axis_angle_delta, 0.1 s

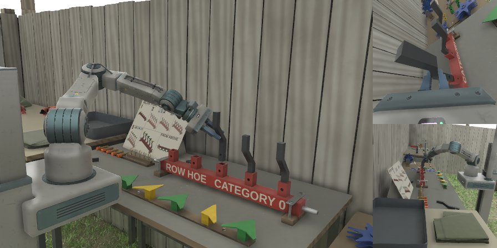R 548 -241 242, 44 -71 -55, -78 1 -63, 15. Base. Camera -464 -931 552, 75 63 -22, 65 -76 2

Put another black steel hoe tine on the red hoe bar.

position: 0.1 0.1 -0.3; rotation: -0.13 -0.72 0.68 0.4; gripper: 0.0
